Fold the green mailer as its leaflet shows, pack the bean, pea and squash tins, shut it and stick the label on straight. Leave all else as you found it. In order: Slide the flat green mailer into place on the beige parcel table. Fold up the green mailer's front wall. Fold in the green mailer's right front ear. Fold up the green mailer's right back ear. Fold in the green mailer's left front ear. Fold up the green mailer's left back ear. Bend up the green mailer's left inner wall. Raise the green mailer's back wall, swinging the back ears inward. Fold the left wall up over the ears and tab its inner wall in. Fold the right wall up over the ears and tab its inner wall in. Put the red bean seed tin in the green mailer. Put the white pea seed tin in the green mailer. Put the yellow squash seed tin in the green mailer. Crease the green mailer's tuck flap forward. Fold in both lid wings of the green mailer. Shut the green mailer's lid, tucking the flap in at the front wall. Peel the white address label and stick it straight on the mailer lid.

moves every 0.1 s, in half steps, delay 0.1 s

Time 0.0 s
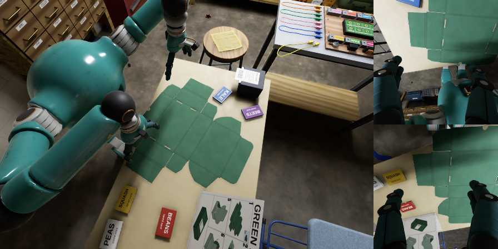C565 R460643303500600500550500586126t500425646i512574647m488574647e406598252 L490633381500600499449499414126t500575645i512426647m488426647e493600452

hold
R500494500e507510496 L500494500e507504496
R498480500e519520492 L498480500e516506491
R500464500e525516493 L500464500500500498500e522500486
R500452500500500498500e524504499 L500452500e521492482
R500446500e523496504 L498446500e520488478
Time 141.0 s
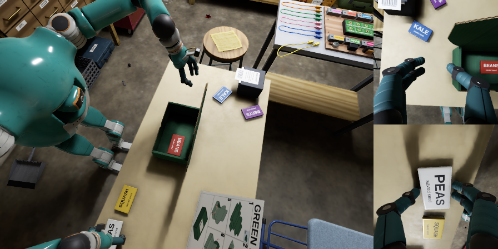C565 R429686229499600501401499516062t500460645i512539646m488539646e363596216 L504647375541590488472499404043t500531646i512471647m488471647e450608449

Rt500505500i500495500m500495500
Rt500501500i500495500m500495500
Rt500503500i500498500m500498500
Rt500510498i500494499m500494499
Rt500518496i500489498m500489498
Rt500519496i500487498m500487498
Rt500519496i500486498m500486498
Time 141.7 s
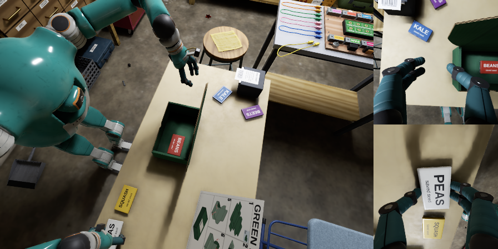C565 R429686229499600501401499516054t500464645i512535646m488535646e362596216 L504647375541590488472499404043t500531646i512471647m488471647e450608449

Ri500485498
R500492500
R500480500m500485497
R500456502
R504434507
R519424533
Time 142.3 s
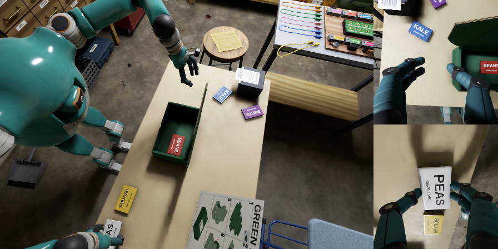C565 R429679229499600501401499516053t500465645i512535647m488535646e360595216 L504647375541590488472499404043t500531646i512471647m488471647e450608449

R537426562
R552438590e565464520
R562454606500502500500e585458530
R565466614e595460538
R566476615500502500500e597464546
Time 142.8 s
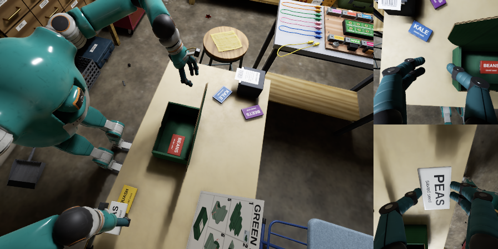C565 R441663250499600500401499517053t500465645i512535647m488535646e377586222 L504647375541590488472499404043t500531646i512471647m488471647e450607449

R566482617500502500500
R568486617
R568488617502502500500
R566490617e589486578
R566490617502504498500e584488587
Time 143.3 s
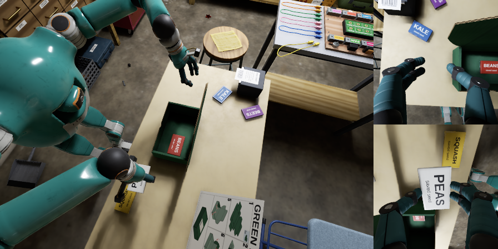C565 R459659281499600500402499519053t500465645i512535647m488535646e403581240 L504647375541590488472499404043t500531646i512471647m488471647e450608449

R566490617e580494594
R568490617
R568494615500502500500
R566500615
R566510615
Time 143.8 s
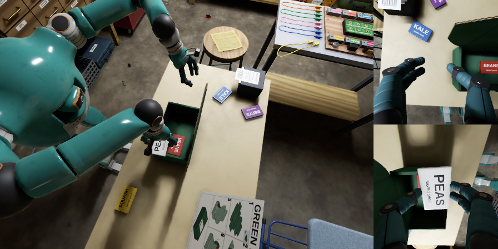C565 R477657313499600500402499521053t500465645i512535647m488535646e423583268 L504647375541590488472499404043t500531646i512471647m488471647e450608449

R562516608502502498500
R555520595
R540516570500502498500
R525512544
R512504520
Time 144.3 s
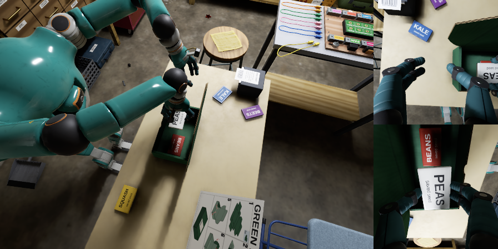C565 R490661338499600500403499523053t500465645i512535647m488535646e432593293 L504647375541590488472499404043t500531646i512471647m488471647e450608449

hold
R502500498
hold
R500502500
R500512500
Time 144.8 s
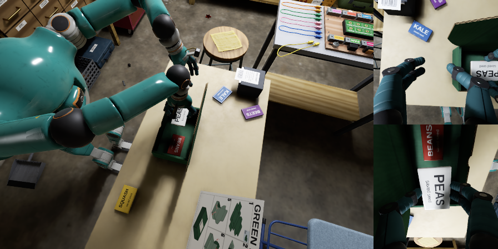C565 R491661339500600500403500523053t500465645i512535647m488535646e432594294 L504647375541590488472499404043t500531646i512471647m488471647e450608449

R500528500
R498550500
R498566500
R500576500
R500574500
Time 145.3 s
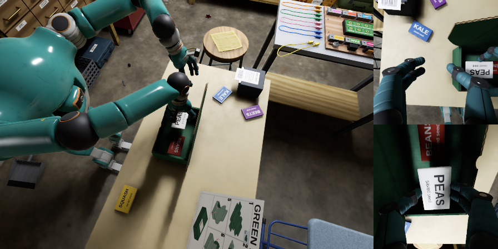C565 R491673339500600500403500523053t500465645i512535647m488535646e434601293 L504647375541590488472499404043t500531646i512471647m488471647e450608449

R500560498e505526505
R500542500
R500526500
R500518500
R500508500
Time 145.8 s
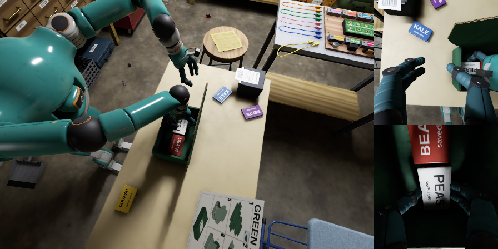C565 R491685339500600500403500523053t500465645i512535647m488535646e434606294 L504647375541590488472499404043t500531646i512471647m488471647e450607449

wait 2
Rt500509499i500492499m500493499
Rt500499500i500500501m500500501
Rt500499500i500502500m500501500
R500504500t500498500i500503500m500503500
Rt500497500i500504500m500504500
R500502500t500495500i500506500m500506500
R498492500i500506500m500506500
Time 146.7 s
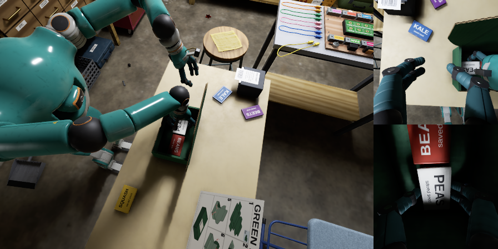C565 R491686339500600500403500523060t500461645i512537646m488538646e434606294 L504647375541590488472499404043t500531646i512471647m488471647e450607449

R498476500i500506500m500506500
R500446502i500503500m500502500
R500420500i500500501m500499500
R497402496500502500500i500499500
R491398487
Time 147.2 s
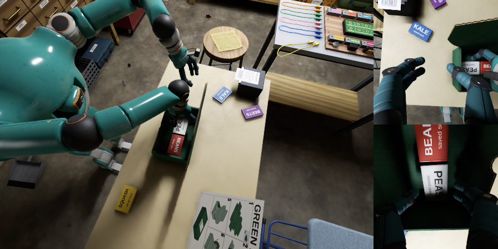C565 R491673339500600500403500523068t500458645i512543647m488543646e433597293 L504647375541590488472499404043t500531646i512471647m488471647e450607449

R470418453
R447444419
R433468399
R428482394500502502500e447454386
R428494394e440464392
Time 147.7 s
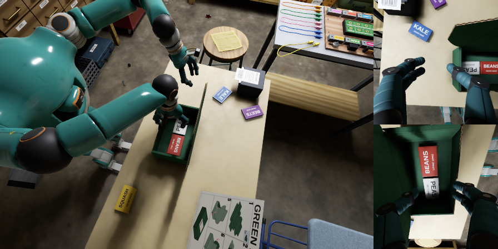C565 R479656321501600500403500524067t500458645i512542646m488542646e423582268 L504647375541590487472499404043t500531646i512471647m488471647e450607449

R428502394500502502500
R428508394
R428508394
R428508394498502502500
R428510394e415504419
